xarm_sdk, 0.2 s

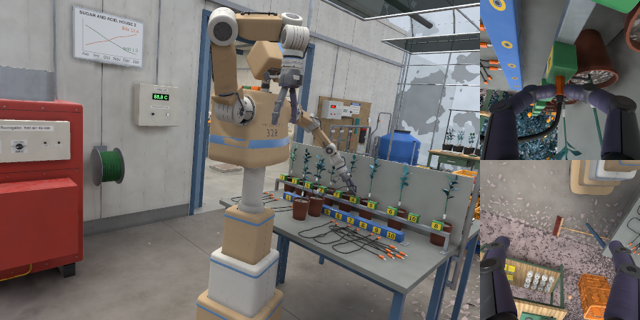R 274 -365 581, 0 0 -100, 0 100 0, 126, tips 0 -74 146, 0 74 147. L 349 644 147, 61 -2 -79, -2 100 -4, 7, tips 0 12 130, 0 -11 131. Base. Camera 648 -1255 625, -49 85 -18, 85 52 9
right.set_servo_cartesian([274.1, -365.0, 581.3, 179.9, -0.1, -180.0])
right.set_gripper_position(850)
right.move_thumb(0.0, -74.4, 146.1)
right.move_index(0.0, 73.6, 146.7)
left.set_servo_cartesian([349.2, 644.0, 146.5, -177.4, 37.4, -177.3])
left.set_gripper_position(46)
left.move_thumb(0.0, 12.0, 129.7)
left.move_index(0.0, -11.4, 131.3)
base.move(0.0, 0.0, 0.0)

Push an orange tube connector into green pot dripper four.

right.set_servo_cartesian([276.4, -361.9, 582.0, 179.9, -0.1, -180.0])
left.set_servo_cartesian([342.8, 645.9, 154.5, -177.2, 37.2, -177.2])
left.set_gripper_position(50)
left.move_thumb(0.0, 14.0, 128.7)
left.move_index(0.0, -13.4, 131.4)
base.move(0.1, 0.0, 0.0)
